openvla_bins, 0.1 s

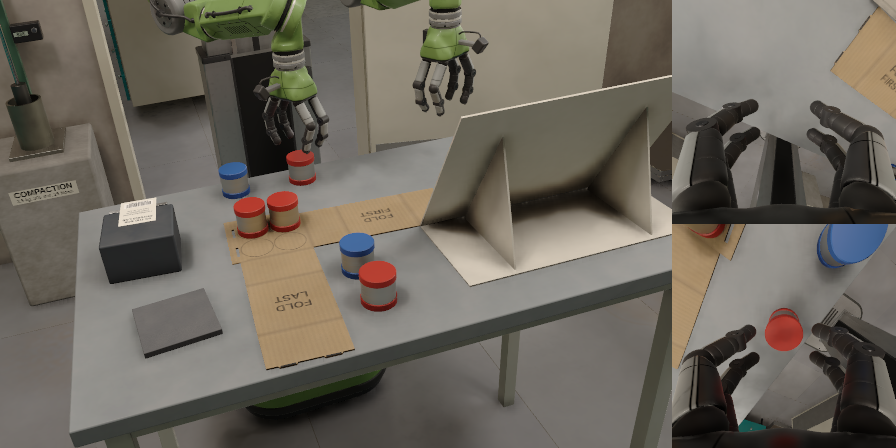R -76 -168 1341, 7 85 51, -77 -28 58, 61, tips 19 -38 146, 18 39 146, -18 39 146, -18 -39 146. L 213 -241 1324, 8 85 52, -71 41 -57, 57, tips 19 36 146, 18 -36 146, -18 -37 146, -18 37 146. Base. Camera 635, -8 -85 -52

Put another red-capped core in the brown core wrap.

128 128 128 128 128 128 125 128 128 128 128 128 128 128 128 128 128 128 128 128 128 128 128 128 128 115 128 128 128 128 128 128 128 128 128 128 128 128 128 128 128
